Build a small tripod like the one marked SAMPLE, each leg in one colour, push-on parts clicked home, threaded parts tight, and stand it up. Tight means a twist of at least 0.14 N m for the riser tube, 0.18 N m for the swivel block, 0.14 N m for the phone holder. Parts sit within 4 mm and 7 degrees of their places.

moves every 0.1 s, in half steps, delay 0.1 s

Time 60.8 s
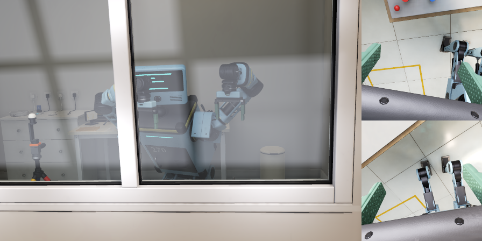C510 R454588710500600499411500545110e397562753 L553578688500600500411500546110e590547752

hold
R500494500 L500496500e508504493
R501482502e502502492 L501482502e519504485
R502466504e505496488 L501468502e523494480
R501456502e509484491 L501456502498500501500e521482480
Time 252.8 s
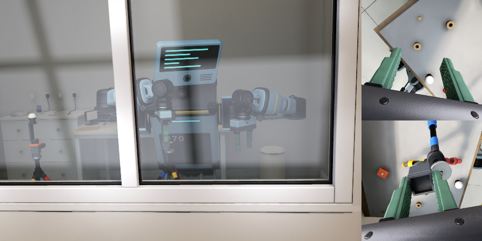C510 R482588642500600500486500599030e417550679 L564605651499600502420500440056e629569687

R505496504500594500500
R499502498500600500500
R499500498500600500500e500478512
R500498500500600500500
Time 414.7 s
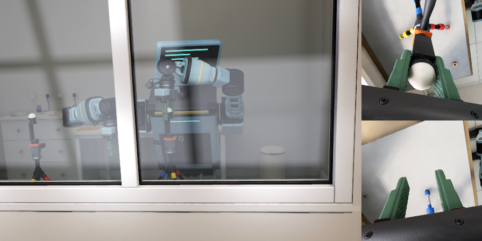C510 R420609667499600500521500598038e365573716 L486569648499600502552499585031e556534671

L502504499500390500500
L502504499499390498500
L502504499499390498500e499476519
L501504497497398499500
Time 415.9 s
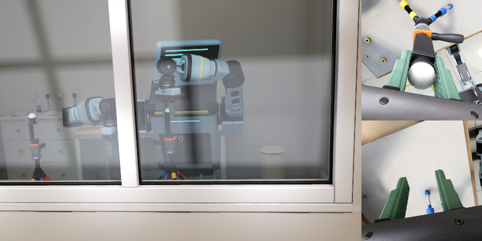C510 R420609667499600500521500598038e365573716 L486569648498600502432497574031e556527676

hold
hold
hold
L502504499500508500500e501512490
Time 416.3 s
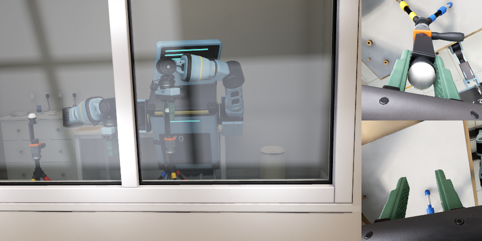C510 R420609667499600500521500598038e365573716 L486569648499600502435497576031e556527676

L502504499500514500500e502514487
L500504500500512500500
hold
hold
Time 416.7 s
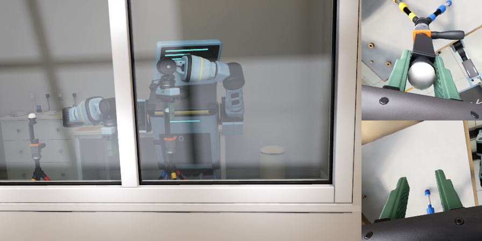C510 R420609667499600500521500598038e365573716 L486569648498600502440497580031e557529675

L500504500499510498500
L500504500500518500500
L500504500500514500500
hold
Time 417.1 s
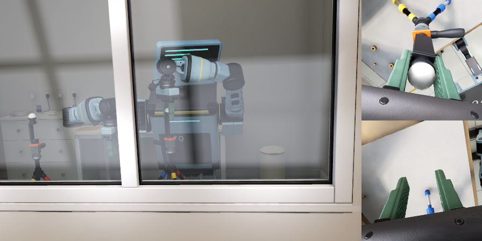C510 R420609667499600500521500598038e365573716 L486569648498600502445497584031e557529675

hold
L500504500500512500500
L500504500500520500500
L502504499500516500500
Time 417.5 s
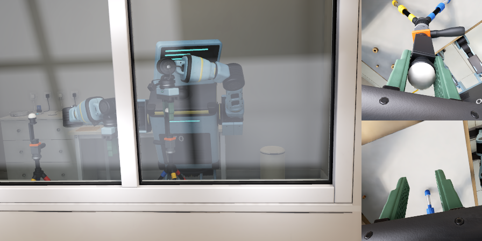C510 R420609667499600500521500598038e365573716 L486569648498600502450497586031e557530674

hold
hold
hold
L500504500500512500500
L500504500500522500500
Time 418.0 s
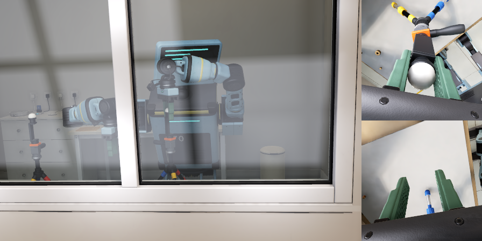C510 R420609667499600500521500598038e365573716 L486569648498600502453497588031e557530674

L500504500500518500500
hold
hold
L500504500500514500500
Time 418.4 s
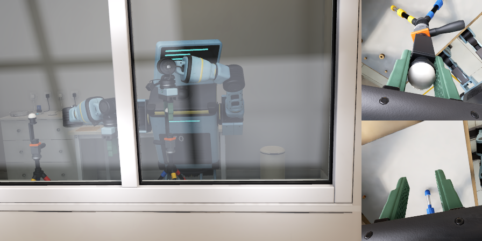C510 R420609667499600500521500598038e365573716 L486569648498600502462497592031e557531673

L500504500500524500500
L499502498500520500500
hold
L500504500
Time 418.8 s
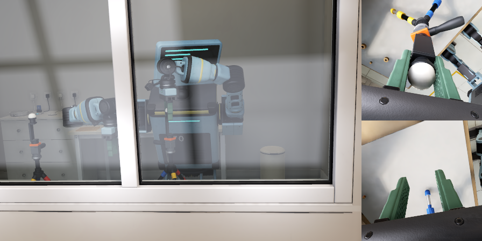C510 R420609667499600500521500598038e365573716 L486569648498600502472498596031e557532673

hold
hold
L500504500500514500500
L500504500500526500500
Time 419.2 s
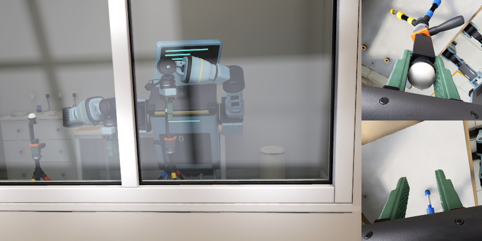C510 R420609667499600500521500598038e365573716 L486569648498600502473498596031e557532673

L500506500500522500500
hold
hold
L500504500502516499500e498500501
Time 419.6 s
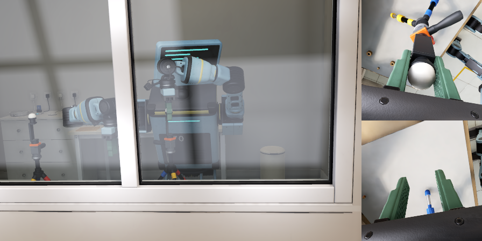C510 R420609667499600500521500598038e365573716 L486569648498600502484498599031e557533672

L500504500502528499500
L500504500500524500500
hold
hold
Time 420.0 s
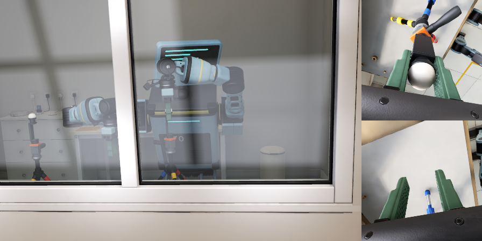C510 R420609667499600500521500598038e365573716 L486569648498600502497498600031e557533672

hold
L500504500500516500500
L500504500500530500500
L500504500502524499500
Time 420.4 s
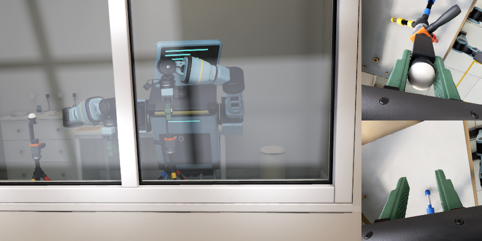C510 R420609667499600500521500598038e365573716 L486569648498600502502498600031e557533672

L500504500502512499500
hold
L500504500500502500500
hold
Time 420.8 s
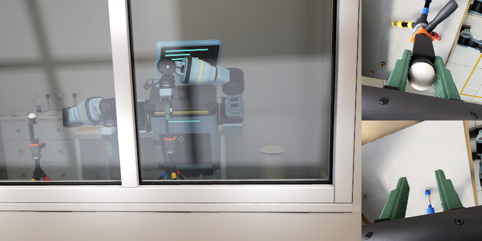C510 R420609667499600500521500598038e365573716 L486569648499600502512498599031e556534671

hold
L500504500500502500515
hold
hold
hold
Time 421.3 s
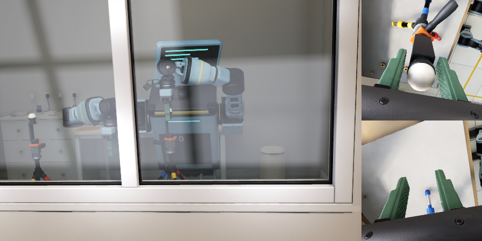C510 R420609667499600500521500598038e365573716 L486569648499600502513498599046e557534671

L500500500
hold
hold
L500500500500500500516
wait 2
